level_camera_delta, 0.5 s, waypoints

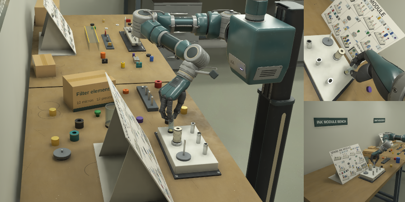R 102 706 1370, -4 100 -2, -75 -4 -65, 9, tips 14 36 123, 26 60 125, 7 61 124, -10 43 56, -22 42 51. Base. Camera 803, 2 43 90, 100 -5 0

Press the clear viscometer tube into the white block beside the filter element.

R501516502501500499491t507540476i494478490m498479489r500499500l500500500
